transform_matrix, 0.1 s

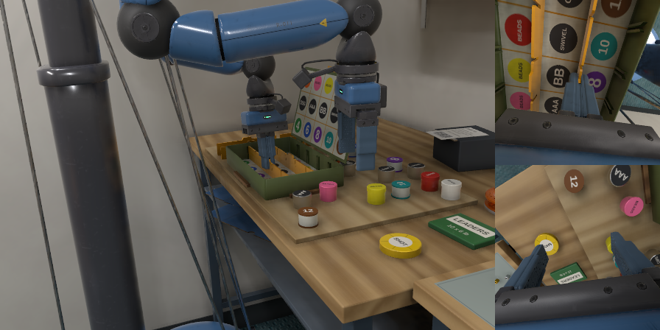R 315 -280 137, 0 0 -100, 22 97 0, 94. L 264 23 42, 0 -14 -99, -100 -1 0, 2. Base. Camera -80 -958 376, 27 91 -31, 95 -31 -6
right matrix: -0.975 0.224 -0.003 0.315 0.224 0.975 -0.002 -0.280 0.003 -0.003 -1.000 0.137; gripper: 0.094
left matrix: 0.010 -1.000 0.000 0.264 -0.990 -0.010 -0.138 0.023 0.138 0.001 -0.990 0.042; gripper: 0.002
base: 0.000 0.000 0.000

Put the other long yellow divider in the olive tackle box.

left matrix: 0.010 -1.000 0.000 0.264 -0.990 -0.010 -0.138 0.024 0.138 0.002 -0.990 0.042; gripper: 0.014
